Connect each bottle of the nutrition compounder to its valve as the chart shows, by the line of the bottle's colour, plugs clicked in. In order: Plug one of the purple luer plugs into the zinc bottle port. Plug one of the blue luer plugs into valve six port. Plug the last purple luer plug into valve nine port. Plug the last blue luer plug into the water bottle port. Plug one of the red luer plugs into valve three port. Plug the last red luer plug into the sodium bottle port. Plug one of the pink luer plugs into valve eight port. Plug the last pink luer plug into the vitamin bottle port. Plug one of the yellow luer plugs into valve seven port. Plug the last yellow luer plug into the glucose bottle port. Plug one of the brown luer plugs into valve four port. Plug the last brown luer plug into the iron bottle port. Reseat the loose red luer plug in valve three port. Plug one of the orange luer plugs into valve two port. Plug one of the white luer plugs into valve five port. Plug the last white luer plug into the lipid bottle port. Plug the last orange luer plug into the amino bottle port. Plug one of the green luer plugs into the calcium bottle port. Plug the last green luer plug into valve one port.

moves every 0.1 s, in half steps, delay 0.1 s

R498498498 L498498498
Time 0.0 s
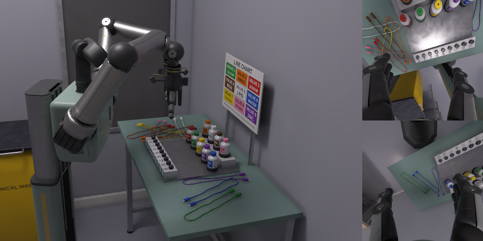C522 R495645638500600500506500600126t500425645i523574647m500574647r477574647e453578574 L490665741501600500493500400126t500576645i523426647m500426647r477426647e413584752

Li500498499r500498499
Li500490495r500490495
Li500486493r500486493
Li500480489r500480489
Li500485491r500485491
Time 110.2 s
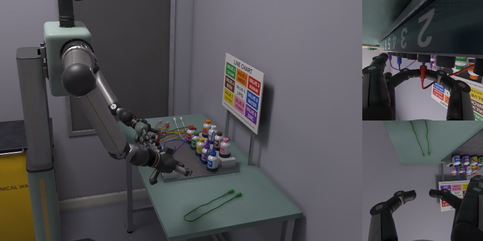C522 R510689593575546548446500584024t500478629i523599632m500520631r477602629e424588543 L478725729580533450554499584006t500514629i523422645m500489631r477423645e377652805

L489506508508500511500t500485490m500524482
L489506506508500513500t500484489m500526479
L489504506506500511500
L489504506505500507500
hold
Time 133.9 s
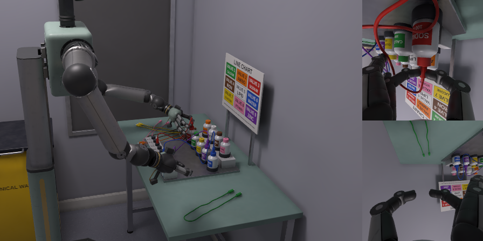C522 R510689593575546548446500584024t500478629i523599632m500520631r477602629e424588543 L521718763583537458545499589006t500514630i523422645m500490632r477422645e391672775

hold
L496498501500500500500
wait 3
L498498500
hold
hold
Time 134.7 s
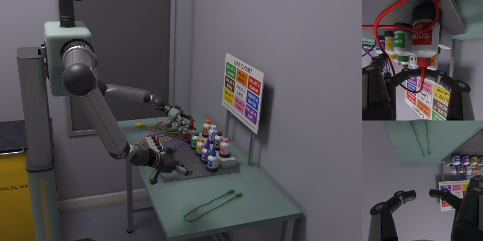C522 R510689593575546548446500584024t500478629i523599632m500520631r477602629e424588543 L521718763583537458545499589006t500514630i523422645m500490632r477422645e391672775

hold
Lt500481487m500529477
Lt500484489i500497499m500525480r500497498
Lt500494495i500487493m500511490r500488493
Lt500504500i500480489m500495497r500484491
Lt500507499i500482488m500490498r500480487
L496498501t500508500i500486490m500489500r500486490
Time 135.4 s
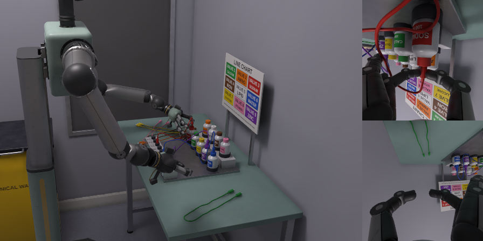C522 R510689593575546548446500584024t500478629i523599632m500520631r477602629e424588543 L522718763583537458545499589009t500515629i523407637m500489630r477410639e391672775

Lt500508500m500492501r500491492
Lt500503500i500496496m500497501r500495496
Li500497497
Lt500499500m500501500
hold
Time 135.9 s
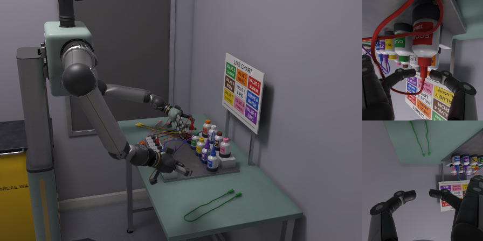C522 R510689593575546548446500584024t500478629i523599632m500520631r477602629e424588543 L521718763583537458545499589025t500522629i523398630m500480631r477397629e391672775

hold
hold
L491486506506500511500
L481468509515500530500
L476452512522502545500
L477446510526504554500
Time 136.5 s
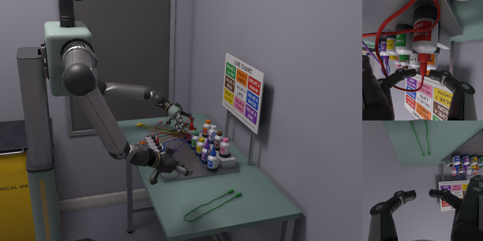C522 R510689593575546548446500584024t500478629i523599632m500520631r477602629e424588543 L520715764579548461545499589023t500521629i523397629m500480631r477397629e390671777

L478438512529504560500
L474432517531506560500e613414541
L470446526526520546500e602398549
L467466532520540531500e577390558
L462484539512552524500e559382559
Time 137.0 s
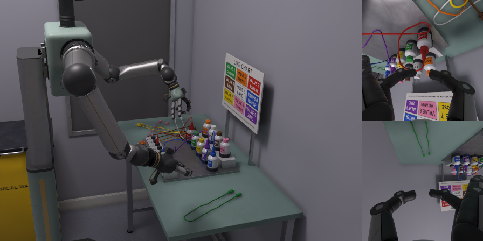C522 R510689593575546548446500584024t500478629i523599632m500520631r477602629e424588543 L512700769540588474556499583023t500521629i523397629m500481631r477397629e413647793

L456498550512558524500e553376550
L452510563516562522500e552382531
L452518571518562519500e549398512
L451522578519562517500e546424494
L449528580523562514500e536450486
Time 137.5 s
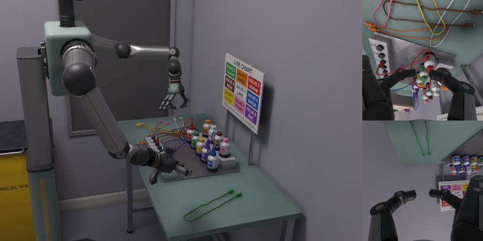C522 R510689593575546547446500584024t500478629i523599632m500520631r477602629e424588543 L500702784506597475591504540023t500521629i523397629m500481631r477397629e425620800

L447532580524562510500e523458494
L443536583526562508500e507466505
L440540588525564506500e492482512
L442542587525562502500e476492525
L444542585526562497500e458498538
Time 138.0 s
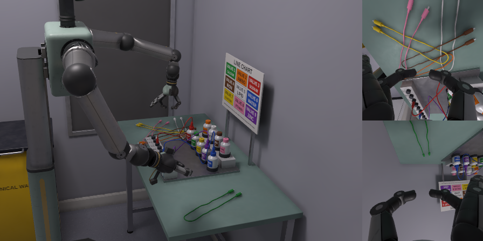C522 R510689593575546548446500584024t500478629i523599632m500520631r477602629e424588543 L487710805491600496599509489023t500521629i523397629m500481631r477397629e426613802

L445542581526562496500
L449542578525562492500
L454542571522560488500
L458542560520554486500
L469540544514540489500
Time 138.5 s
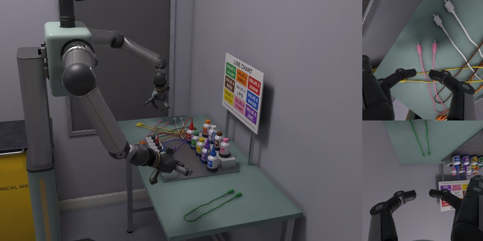C522 R510689593575546548446500584024t500478629i523599632m500520631r477602629e424588543 L473723830504597525574513434023t500521629i523397629m500481631r477397629e406613816

L480534528509526492500
L492518512505514495500
L496504503
hold
hold
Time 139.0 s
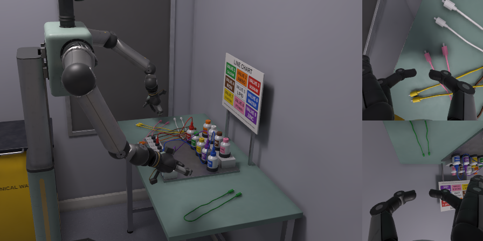C522 R510689593575546548446500584024t500478629i523599632m500520631r477602629e424588543 L469729835513595529562515423023t500521629i523397629m500481631r477397629e401614818

hold
hold
L500500500
hold
L500500498
hold
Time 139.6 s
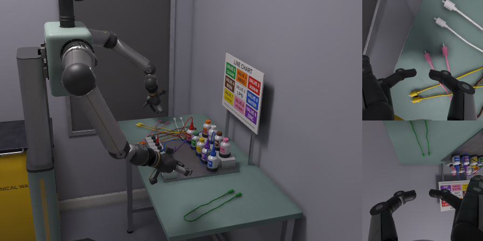C522 R510689593575546548446500584024t500478629i523599632m500520631r477602629e424588543 L470729835513595529562515423023t500521629i523397629m500481631r477397629e401614818

hold
L511518506500496498500
L524538510498490498500
L524550508498488498500
L517552507500490498500
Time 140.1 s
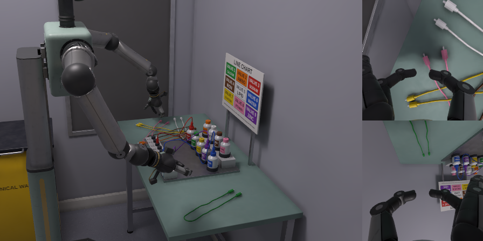C522 R510689593575546547446500584024t500478629i523599632m500520631r477602629e424588543 L473735836513595529566514426023t500521629i523397629m500481631r477397629e408620813

L509544505
L500534500500498500500
L496520501
L498510500
L498504500
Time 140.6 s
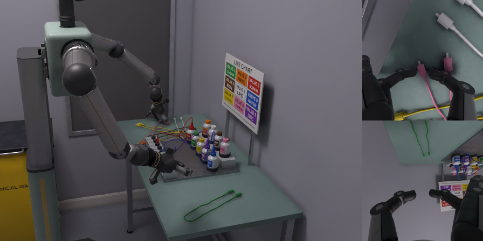C522 R510689593575546548446500584024t500478629i523599632m500520631r477602629e424588543 L475745837512595529569513429023t500521629i523397629m500481631r477397629e411625809

hold
hold
hold
Lt500501501
Lt500499501m500503500
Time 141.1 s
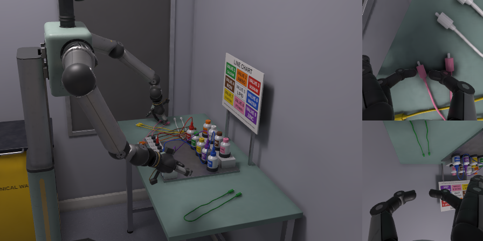C522 R510689593575546548446500584024t500478629i523599632m500520631r477602629e424588543 L475745837512595529569513429022t500521628i523397629m500481631r477397629e412626809

L496502501t500496501m500505500
L496504501m500505500
Lt500496500m500505500
Lm500505500
Lt500497501m500505500
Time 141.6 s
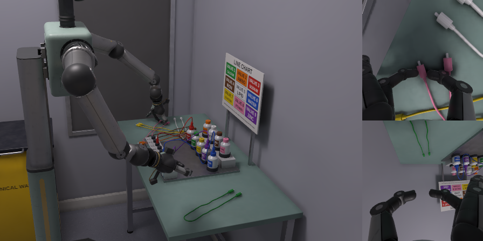C522 R510689593575546548446500584024t500478629i523599632m500520631r477602629e424588543 L475745837512595529569513429013t500517628i523397629m500486631r477397629e412626808

Lt500499499i500501501m500506496r500501501
Lt500492495i500505504m500515489r500503503
L494500501t500487491i500506505m500523482r500507506
L496492501t500487491i500506505r500507506
L498478500t500489494i500506505m500518489r500507506
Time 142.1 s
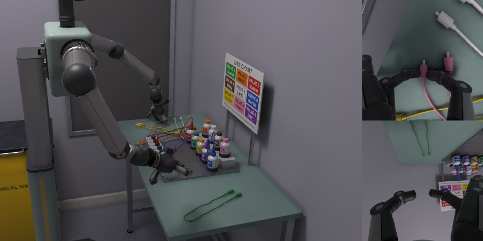C522 R510689593575546548446500584024t500478629i523599632m500520631r477602629e424588543 L475746837512595529569513429008t500515627i523401632m500490629r477400631e411626808

L498460500t500492497i500506505m500513494r500507505
L498456500t500494498i500507505m500511495r500507505
L496474503i500507504r500506504
L498492500500500500500i500507504r500506504
Lt500494497i500507504r500504502
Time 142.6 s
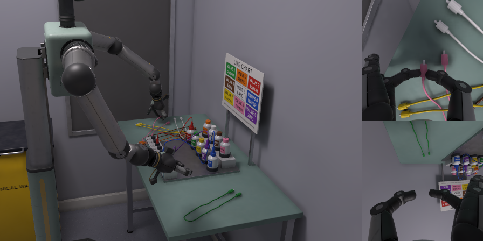C522 R510689593575546548446500584024t500478629i523599632m500520631r477602629e424588543 L475738837512595529569513429007t500515628i523410639m500490630r477410639e409621812

Li500507504
hold
Li500505502r500504502
hold
Li500503501r500505502
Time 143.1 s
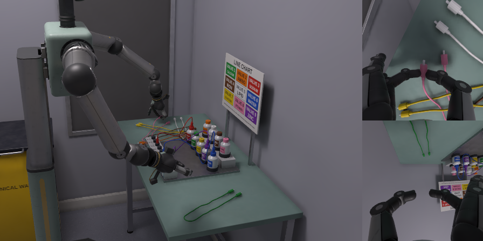C522 R510689593575546548446500584024t500478629i523599632m500520631r477602629e424588543 L475738837512595529569514429007t500515628i523419644m500490630r477415642e409621812

hold
Lr500503501
Lr500503501
L492498501498496500500
L473494509490478504500
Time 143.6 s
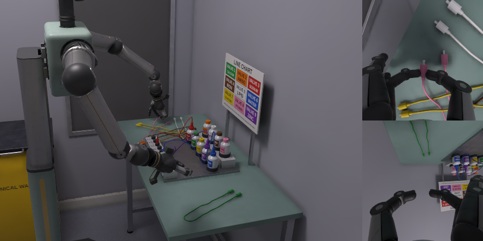C522 R510689593575546548446500584024t500478629i523599632m500520631r477602629e424588543 L475738837512595529569513429007t500515628i523422645m500490630r477421644e409621812

L452490516483462505500
L441486521478452504500t500493496m500512493
L435486524474444503500t500491495m500515491
L433484522472444503500t500490494m500517489
L430482518472446501500t500488493m500519487
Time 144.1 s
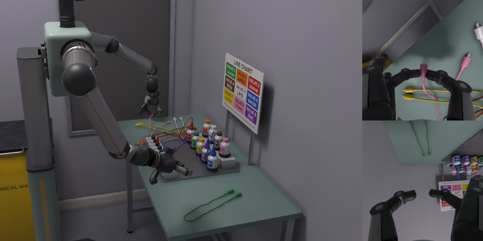C522 R510689593575546548446500584024t500478629i523599632m500520631r477602629e424588543 L461735841500599513592505461007t500515628i523422645m500490630r477422645e404620815

L429478514469446499500t500487491m500521484
L427474513465446500500t500485490m500523482
L426470507463450498500
L423466503461452495500t500484490m500525482
L423464501460454493500
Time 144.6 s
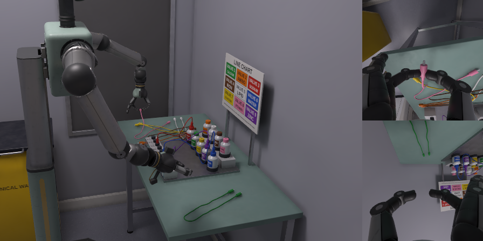C522 R510689593575546548446500584024t500478629i523599632m500520631r477602629e424588543 L439728844504598478599500514006t500514628i523422645m500490630r477422645e386618822

L419460500460452491500
L422460495461454487500
L421460491460454483500
L428460484464456480500
L434460481470458479500
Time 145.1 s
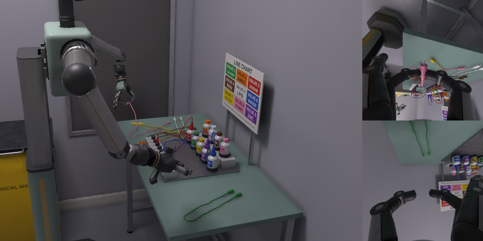C522 R510689594575546548446500584024t500478629i523599632m500520631r477602629e424588543 L421718842529584454585500553006t500514628i523422645m500490631r477422645e365614825

L443462477476466478500
L455464475480472479500
L463466474482474481500
L465468474483474483500
L463466472484472478500
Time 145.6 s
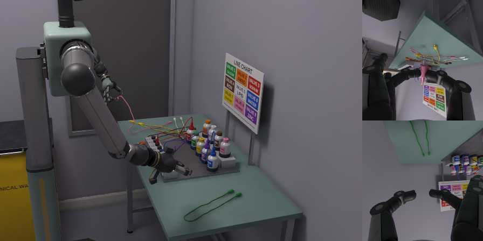C522 R510689593575546548446500584024t500478629i523599632m500520631r477602629e424588543 L409708837556567452565500576006t500514628i523422645m500490631r477422645e343599823

L460462470486472476500
L458458469484472476500
L467440461483474471500e478496492
L478420453482478465500e478498492
L496404452484488464500e481492493
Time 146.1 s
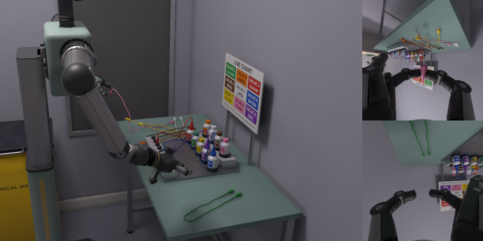C522 R510689594575546548446500584024t500478629i523599632m500520631r477602629e424588543 L399692827582542461543500590006t500514628i523422645m500490631r477422645e334592820

L512398453484500468500e482478489
L527398455487508472500
L533400456487512474500
L535402457488512476500
L536402459488512480500e477470484
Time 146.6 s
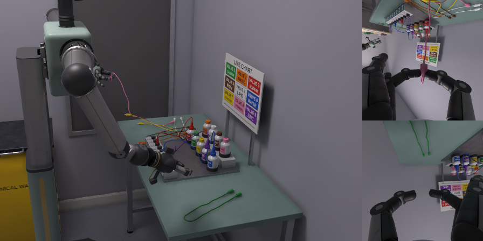C522 R510689593575546547446500584024t500478629i523599632m500520631r477602629e424588543 L406665815586516452548500587006t500514628i523422645m500490631r477422645e329584817

L541404458491514485500
L545406456494514489500m500524482
L549408455497512492500t500488493i500502501m500520487r500501501
L551410457499512494500t500486491i500501501m500522484
L553410456497512496500
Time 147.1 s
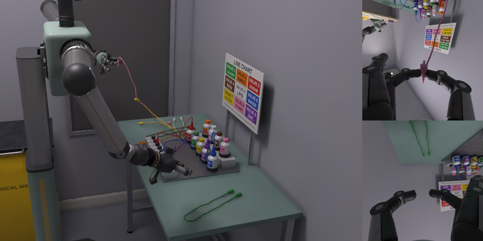C522 R510689593575546547446500584024t500478629i523599632m500520631r477602629e424588543 L419639803581506441559500581006t500514628i523423645m500490631r477423645e325572812

L552412458498512498500
L552412458500512498500t500484489m500524482
L552412458500512498500m500525481r500499500
L544422464500510498500t500485490m500523483
L536438471498508498500t500484489m500525481
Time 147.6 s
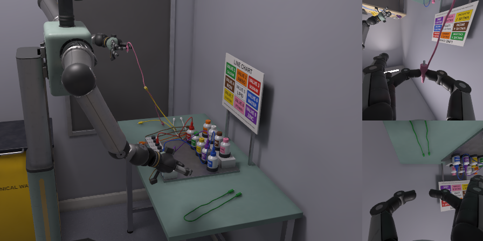C522 R510689593575546547446500584024t500478629i523599632m500520631r477602629e424588543 L434616792574504433567500574006t500514628i523423646m500490631r477422646e324565808

L519462482
L505486493500502500500r500500499
Li500500499
L496498501
L496498501
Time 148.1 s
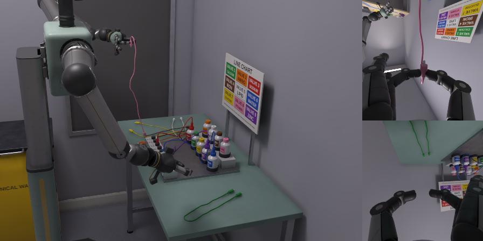C522 R510689593575546548446500584024t500478629i523599632m500520631r477602629e424588543 L437611790572504431569500572006t500514628i523423645m500490631r477422645e324564808

hold
hold
hold
hold
hold
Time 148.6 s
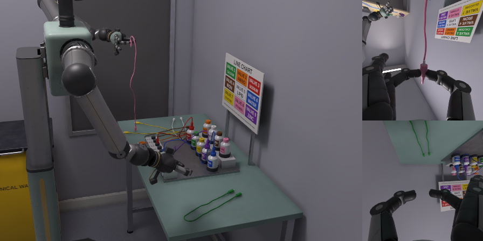C522 R510689593575546548446500584024t500478629i523599632m500520631r477602629e424588543 L437611790572504431569500572006t500514628i523423645m500490631r477422645e324564808

hold
hold
hold
hold
hold
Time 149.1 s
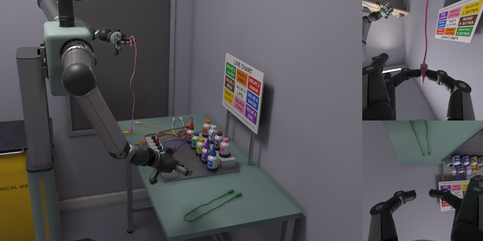C522 R510689593575546548446500584024t500478629i523599632m500520631r477602629e424588543 L437611790572504431569500572006t500514628i523423645m500490631r477422645e324564808

hold
hold
hold
hold
hold
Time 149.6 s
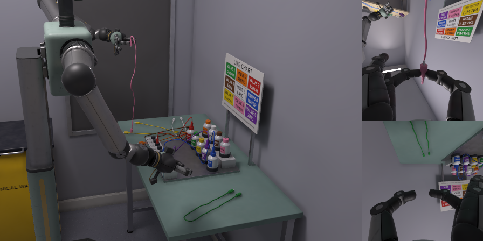C522 R510689593575546548446500584024t500478629i523599632m500520631r477602629e424588543 L437611790572504431569500572006t500514628i523423645m500490631r477422645e324564808

hold
hold
hold
hold
hold
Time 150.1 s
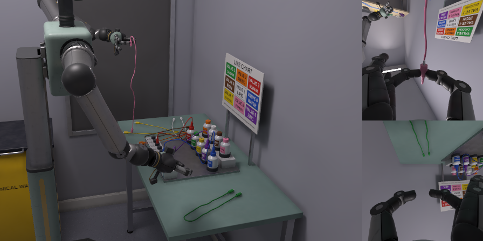C522 R510689593575546548446500584024t500478629i523599632m500520631r477602629e424588543 L437611790572504431569500572006t500514628i523423645m500490631r477422645e324564808

L504530499502496502500
L511562496505492503500
L524582488505490505500
L537588477505490507500
L553582466505492507500
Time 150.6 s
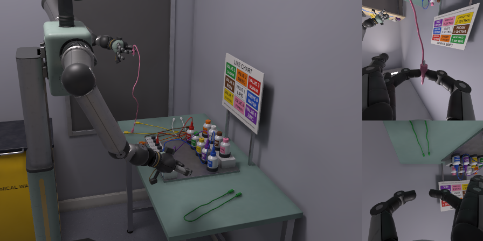C522 R510689593575546547446500584024t500478629i523599632m500520631r477602629e424588543 L441626788576508436565500576006t500514628i523423645m500490631r477422645e328567812

L565574456507492507500
L570566449508492509500
L572562445508494509500
L571560443508494509500
L571560441506494509500
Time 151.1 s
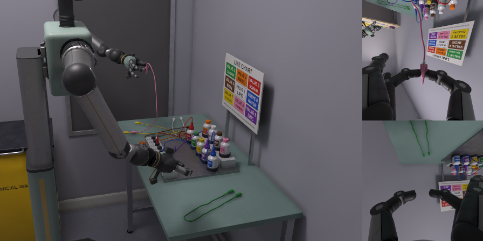C522 R510689593575546547446500584024t500478629i523599632m500520631r477602629e424588543 L461646775579516441560500580006t500514628i523423645m500490631r477422645e339585821

L568558435506494509500
L563556432507494507500
L556556427507496507500
L549556422506496509500
L544556417506494509500
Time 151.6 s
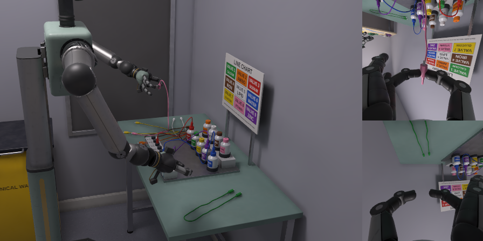C522 R510689593575547547446500584024t500478629i523599632m500520631r477602629e424588543 L480664754580526446556500583006t500514628i523423645m500490631r477422645e357619823

L540558414506494509500e567586476
L533558413506494509500
L532556413505496507500
L527558410505496507500
L523560411506494509500
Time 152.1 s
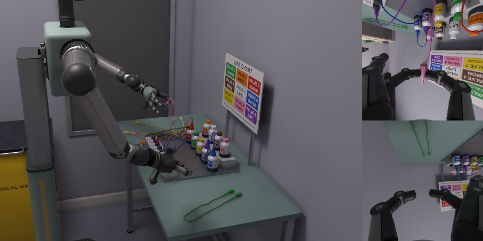C522 R510689593575546547446500584024t500478629i523599632m500520631r477602629e424588543 L490679733580534451552499585006t500514628i523423645m500490631r477422645e371638816

L521558409504494510500
L519558409503496508500
L515558410505496507500e549558431
L512560408505496507500e548554427
L510558409503494508500
